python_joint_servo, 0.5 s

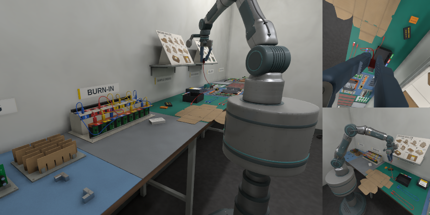R joints 44 29 82 -4 59 42, 486 -454 1169, 9 -17 -98, 99 11 7, 15. Torso joints 244. Base. Camera -16 880 1177, 53 -80 -27, -83 -55 0
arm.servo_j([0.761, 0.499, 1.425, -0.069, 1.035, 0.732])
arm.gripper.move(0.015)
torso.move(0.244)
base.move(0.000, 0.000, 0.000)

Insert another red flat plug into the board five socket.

arm.servo_j([0.986, 0.366, 1.493, 0.617, 1.029, 0.961])
arm.gripper.move(0.000)
